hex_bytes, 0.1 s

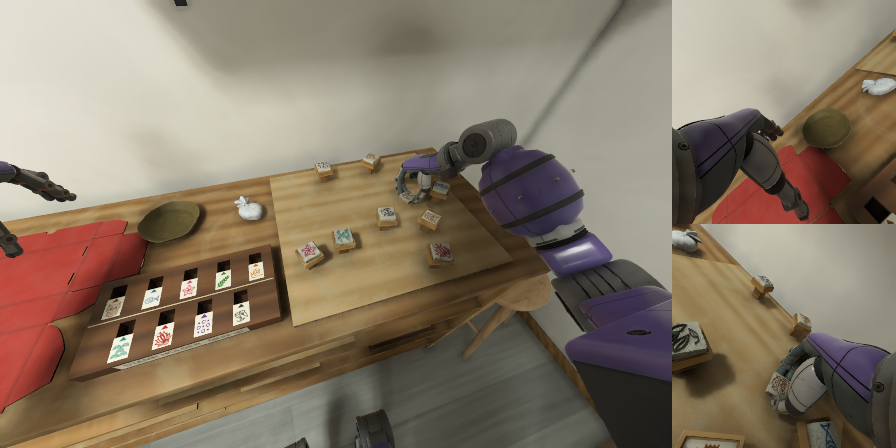R 194 406 444, 0 100 0, -57 0 82, 29, tips 15 24 124, 24 68 125, 6 68 125, -10 40 63. L -483 277 241, 0 100 0, 11 0 -99, 96, tips 15 12 123, 21 -106 124, 4 -106 125, -13 -107 122. Base. Head -16 50. Camera 1230, 0 77 64, 100 0 0

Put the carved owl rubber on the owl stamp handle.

8077EC7908018007F2DAB8008008008017EE7F78008008008008007F1800800800800800800000800800800800800800800800800800800800800800800800800
